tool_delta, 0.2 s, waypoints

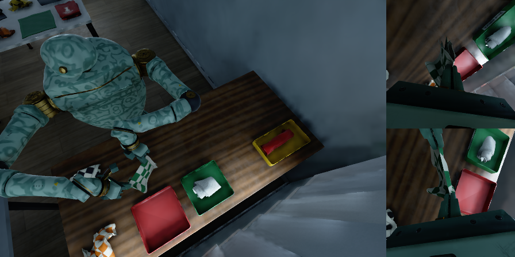R -286 780 91, 37 92 14, 85 -27 -45, 2. L -231 780 200, 14 94 -31, 86 -27 -44, 3. Base. Camera 1005, 0 91 42, 100 0 0

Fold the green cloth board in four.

R490502495488494512501 L490520505495494516501 B500500500
